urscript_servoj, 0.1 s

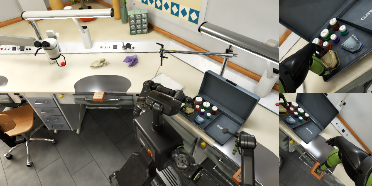R joints 122 82 -78 122 -77 90 -155, 354 -311 246, -1 0 -100, 95 33 0, 96, tips 15 -12 123, 21 106 124, 4 106 125, -13 107 122, -28 104 102. L joints 70 48 -66 129 50 -94 70, 437 151 50, -1 0 -100, -100 3 1, 53, tips 14 -12 124, 24 -82 125, 6 -79 125, -10 -42 56, -22 -42 51. Torso joints 357. Base. Camera -346 -494 1235, 33 62 -71, 85 -53 -6
servoj([2.1250, 1.4394, -1.3681, 2.1367, -1.3489, 1.5657, -2.6998]) # right
rq_move(0) # right
set_thumb([0.015, -0.012, 0.123]) # right
set_index([0.021, 0.106, 0.124]) # right
set_middle([0.004, 0.106, 0.125]) # right
set_ring([-0.013, 0.107, 0.122]) # right
set_little([-0.028, 0.104, 0.102]) # right
servoj([1.2230, 0.8366, -1.1521, 2.2599, 0.8646, -1.6462, 1.2269]) # left
rq_move(113) # left
set_thumb([0.014, -0.012, 0.124]) # left
set_index([0.024, -0.082, 0.125]) # left
set_middle([0.006, -0.079, 0.125]) # left
set_ring([-0.010, -0.042, 0.056]) # left
set_little([-0.022, -0.042, 0.051]) # left
set_torso([0.357])
set_base([0.000, 0.000, 0.0000])

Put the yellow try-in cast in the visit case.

servoj([1.2002, 0.8340, -1.1659, 2.2595, 0.8329, -1.6311, 1.2338]) # left
rq_move(153) # left
set_thumb([0.016, -0.030, 0.122]) # left
set_index([0.023, -0.071, 0.124]) # left
set_middle([0.006, -0.071, 0.123]) # left
set_ring([-0.010, -0.042, 0.057]) # left
set_little([-0.021, -0.041, 0.052]) # left
set_base([0.000, 0.000, 0.0001])
